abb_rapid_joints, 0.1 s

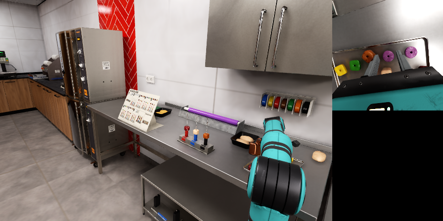R joints -27 -6 104 -21 89 -71, 552 162 43, 6 -37 -93, -98 -17 0, 47. Base. Camera -395 -180 602, 52 80 -31, 84 -55 1
MoveAbsJ [-27.2,-5.8,104.1,-21.2,88.7,-71.1], vmax, fine, tool0;
g_MoveTo 47.5;
Set_base [0.0,0.0,0.0];

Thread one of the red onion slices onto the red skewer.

MoveAbsJ [-27.2,-5.7,106.4,-21.2,86.4,-70.1], vmax, fine, tool0;
Set_base [0.0,-0.1,0.0];
